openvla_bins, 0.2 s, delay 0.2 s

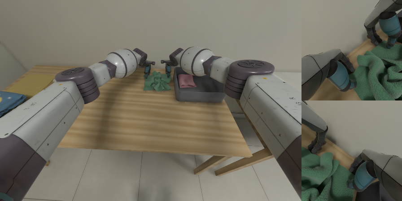R 151 -233 991, -1 65 76, -2 -76 65, 28, tips 21 33 153, 30 82 155, 6 82 155. L -31 -222 984, 0 67 75, -21 73 -65, 29, tips 20 -31 153, 30 -80 155, 6 -82 154. Base. Head 0 49. Camera 1394, 0 -66 -75

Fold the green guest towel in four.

128 129 127 128 128 128 35 128 129 128 128 125 128 128 125 128 128 129 127 128 128 128 34 128 126 128 128 131 128 128 130 128 128 128 128 128 128
